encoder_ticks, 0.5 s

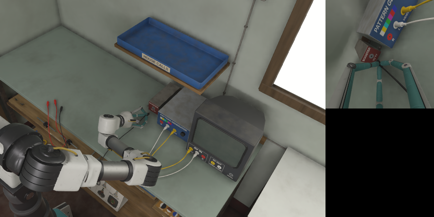R joints 54 30 -100 94 -11 -73 -73, 689 -81 35, 85 -11 -51, -50 6 -86, 5, tips 0 -8 198, 9 3 198, -8 3 198. Torso joints 395. Base. Camera -183 -690 1283, 58 34 -74, 57 -81 8
2660,2387,909,3123,1922,1221,1215,5,0,-8,198,9,3,198,-8,3,198,395,0,0,2048

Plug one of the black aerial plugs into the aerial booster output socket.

2670,2398,913,3138,1930,1231,1202,0,0,-7,198,5,2,197,-6,3,198,395,0,0,2048
